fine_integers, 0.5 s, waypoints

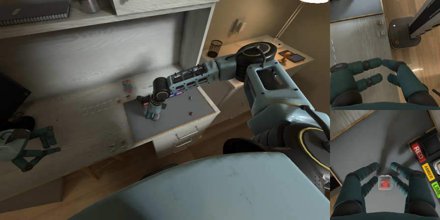R 438 -72 31, 14 25 -96, 87 -49 0, 23, tips 19 -20 131, 19 19 131, -19 24 132, -19 -24 132. L 347 295 163, -7 -41 -91, -98 18 0, 0, tips 1 0 132, 19 -13 105, -19 -13 106, -19 12 105. Base. Head -22 57. Camera 118 -25 562, 50 -20 -84, -37 -93 0
43830,-7169,3122,-25657,-14951,-3781,2305,1858,-1982,13097,1857,1943,13098,-1857,2378,13182,-1857,-2352,13205,34721,29509,16316,17853,-21331,3938,0,129,-11,13224,1857,-1278,10526,-1857,-1257,10575,-1857,1240,10549,0,0,0,-3826,9962

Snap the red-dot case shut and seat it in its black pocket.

44126,-7092,5839,-25136,-15688,-3682,2705,1858,-2284,13097,1857,2254,13100,-1857,1680,12924,-1857,-1616,12908,34724,29509,16318,17856,-21335,3937,0,127,7,13230,1857,-1292,10566,-1857,-1285,10600,-1857,1266,10628,5,2,1,-3824,9960
